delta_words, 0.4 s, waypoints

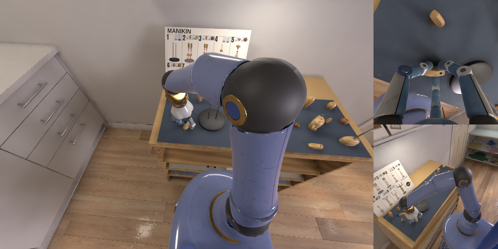R -2 555 399, 17 98 8, 97 -18 18, 22, tips 0 -15 146, 12 7 147, -24 14 147. Base. Camera 583, 0 82 57, 100 0 0

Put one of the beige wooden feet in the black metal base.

R right 0 close 16t500500501i498500500m505496500 B500500500
